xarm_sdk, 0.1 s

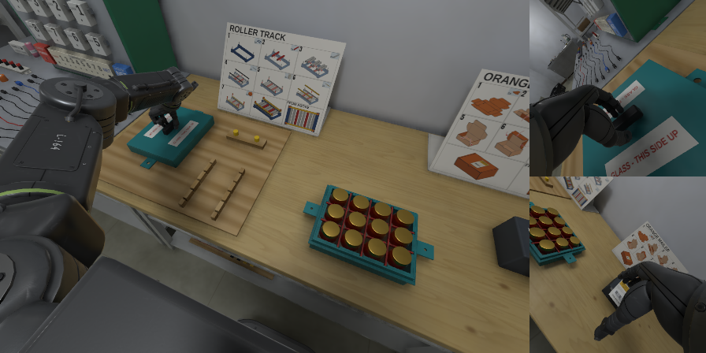R 356 -422 243, 0 0 -100, 97 25 0, 81, tips 13 -10 103, 18 89 104, 3 90 105, -11 90 102, -24 88 86. L 574 569 64, 0 0 -100, -1 -100 0, 31, tips 13 -17 104, 20 -60 105, 5 -61 105, -8 -34 56, -18 -33 50. Base. Head 23 52. Camera 122 29 585, 56 24 -79, 39 -92 0
right.set_servo_cartesian([356.3, -422.0, 243.1, 179.9, 0.1, 104.8])
right.set_gripper_position(850)
right.move_thumb(12.5, -10.4, 103.3)
right.move_index(17.7, 89.0, 104.3)
right.move_middle(3.3, 89.6, 105.3)
right.move_ring(-10.5, 89.9, 102.2)
right.move_little(-23.7, 87.8, 85.8)
left.set_servo_cartesian([574.1, 569.4, 63.8, 179.9, 0.0, -0.7])
left.set_gripper_position(330)
left.move_thumb(12.7, -16.6, 104.3)
left.move_index(19.6, -60.3, 105.3)
left.move_middle(5.0, -60.7, 105.5)
left.move_ring(-8.4, -33.9, 55.6)
left.move_little(-18.1, -32.6, 49.9)
base.move(0.0, 0.0, 0.0)
head.move(22.9, 52.1)

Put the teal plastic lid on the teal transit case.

right.set_servo_cartesian([356.1, -422.2, 243.1, 179.9, 0.0, 104.8])
left.set_servo_cartesian([573.8, 568.5, 61.4, 179.9, -0.1, -0.7])
left.set_gripper_position(248)
left.move_thumb(12.7, -20.6, 104.3)
left.move_index(19.6, -55.3, 105.3)
left.move_middle(5.0, -55.7, 105.4)
left.move_ring(-8.4, -33.9, 55.4)
left.move_little(-17.9, -32.6, 49.9)
base.move(0.0, 0.1, 0.0)
